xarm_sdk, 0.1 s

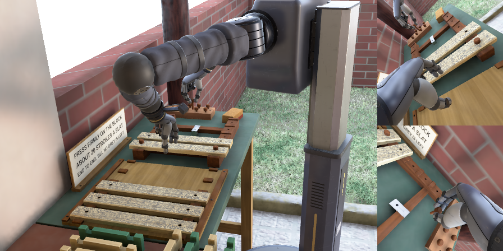R 492 -149 108, 0 0 -100, 86 51 0, 9, tips 16 35 124, 24 58 125, 6 59 126, -10 42 57, -22 41 52. L 355 208 84, 0 0 -100, -29 96 0, 61, tips 15 -9 125, 24 -84 125, 6 -85 125, -10 -41 65, -22 -39 60. Base. Camera -424 1211 691, 52 -76 -39, -83 -55 -5
right.set_servo_cartesian([491.5, -148.6, 107.7, 179.9, 0.2, 120.6])
right.set_gripper_position(77)
right.move_thumb(15.5, 34.6, 124.2)
right.move_index(24.0, 57.6, 125.5)
right.move_middle(6.2, 59.1, 125.6)
right.move_ring(-9.9, 42.1, 56.8)
right.move_little(-21.6, 40.6, 51.7)
left.set_servo_cartesian([354.6, 207.7, 83.5, -179.9, 0.1, -163.4])
left.set_gripper_position(537)
left.move_thumb(14.8, -8.9, 124.5)
left.move_index(23.6, -84.4, 125.4)
left.move_middle(6.4, -84.6, 125.5)
left.move_ring(-10.2, -40.7, 65.2)
left.move_little(-21.7, -38.8, 59.6)
base.move(0.0, 0.0, 0.0)

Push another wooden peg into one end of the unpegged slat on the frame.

right.set_servo_cartesian([449.5, -117.2, 107.5, 179.9, 0.2, 128.6])
right.set_gripper_position(0)
right.move_thumb(17.5, 56.3, 116.2)
right.move_index(21.7, 47.0, 121.6)
right.move_middle(5.7, 48.1, 120.6)
right.move_ring(-10.0, 41.7, 57.0)
right.move_little(-21.1, 40.6, 51.7)
left.set_servo_cartesian([340.3, 257.4, 82.4, -180.1, 0.1, -163.6])
left.set_gripper_position(538)
left.move_thumb(14.9, -9.0, 124.5)
left.move_index(23.6, -84.6, 125.5)
left.move_middle(6.3, -84.8, 125.5)
left.move_ring(-10.2, -40.8, 64.9)
left.move_little(-20.8, -38.7, 58.7)
